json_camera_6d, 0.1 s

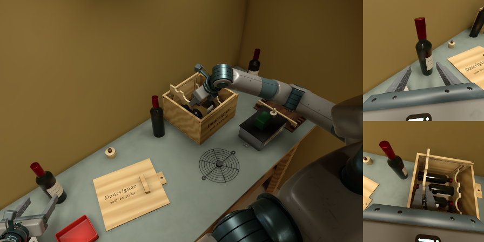R 53 -82 1164, -36 30 88, 71 -53 47, 8. L -501 284 938, -9 -29 95, 99 -10 7, 86. Base. Camera 989, -2 -68 -73
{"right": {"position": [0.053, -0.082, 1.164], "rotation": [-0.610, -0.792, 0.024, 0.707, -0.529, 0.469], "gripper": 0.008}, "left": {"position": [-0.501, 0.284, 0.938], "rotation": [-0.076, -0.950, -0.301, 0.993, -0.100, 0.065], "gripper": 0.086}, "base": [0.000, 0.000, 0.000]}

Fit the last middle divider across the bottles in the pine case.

{"right": {"position": [0.053, -0.081, 1.166], "rotation": [-0.609, -0.793, 0.024, 0.707, -0.530, 0.468], "gripper": 0.000}, "left": {"position": [-0.501, 0.284, 0.938], "rotation": [-0.076, -0.950, -0.301, 0.993, -0.100, 0.065], "gripper": 0.086}, "base": [0.000, 0.000, 0.000]}
